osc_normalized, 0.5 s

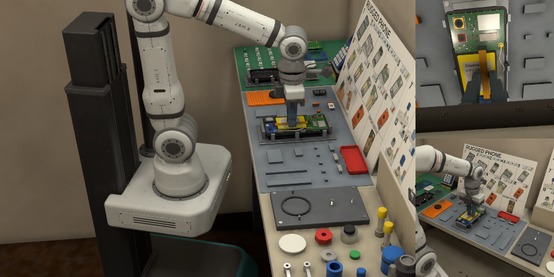R 370 58 45, 0 0 -100, 31 -95 0, 14. Camera 584 -1363 930, -25 80 -55, 96 26 -6

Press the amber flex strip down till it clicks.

[-0.015, 0.045, 0.055, 0.000, 0.000, 0.000, 0.75]
